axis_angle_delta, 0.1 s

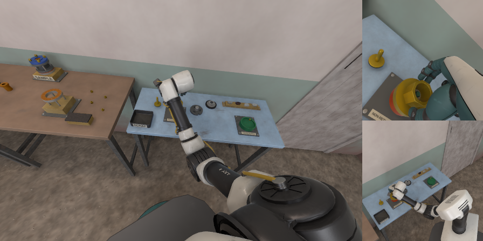R 598 -325 128, 0 1 -100, 88 -48 0, 53, tips 15 13 124, 24 81 125, 6 81 125, -10 40 66, -22 39 60. Base. Head -30 45. Camera 137 -44 656, 49 -35 -80, -49 -87 8

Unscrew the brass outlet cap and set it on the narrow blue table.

position: 0.0 0.1 -0.1; rotation: -0.01 0.03 -1.00 26.0; gripper: 5.3; thumb: 0.0 -0.1 0.0; index: 0.0 0.1 0.0; middle: 0.0 0.0 0.0; ring: 0.0 0.0 0.0; little: 0.0 0.0 0.0
base: 0.0 0.0 0.0
